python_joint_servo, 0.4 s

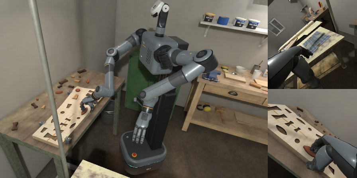R joints 66 5 -95 65 37 -82 124, 575 83 892, 1 0 -100, 83 -56 1, 38, tips 16 19 123, 26 74 124, 6 74 124, -13 40 66. L joints 62 119 -103 134 -147 52 -67, 321 456 985, 0 0 -100, -60 -80 0, 96, tips 17 13 122, 29 -106 123, 6 -107 125, -18 -107 121. Torso joints 796. Base. Camera 645 1065 1725, -33 -77 -54, -94 33 11
right.servo_j([1.149, 0.087, -1.663, 1.132, 0.646, -1.426, 2.164])
right.gripper.move(0.038)
right.move_thumb(0.016, 0.019, 0.123)
right.move_index(0.026, 0.074, 0.124)
right.move_middle(0.006, 0.074, 0.124)
right.move_ring(-0.013, 0.040, 0.066)
left.servo_j([1.076, 2.084, -1.798, 2.332, -2.568, 0.915, -1.170])
left.gripper.move(0.096)
left.move_thumb(0.017, 0.013, 0.122)
left.move_index(0.029, -0.106, 0.123)
left.move_middle(0.006, -0.107, 0.125)
left.move_ring(-0.018, -0.107, 0.121)
torso.move(0.796)
base.move(0.000, 0.000, 0.000)

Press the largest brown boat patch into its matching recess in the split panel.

right.servo_j([1.181, 0.195, -1.642, 1.340, 0.662, -1.506, 2.194])
right.gripper.move(0.039)
right.move_middle(0.006, 0.074, 0.125)
left.servo_j([1.077, 2.091, -1.796, 2.338, -2.566, 0.917, -1.173])
torso.move(0.795)
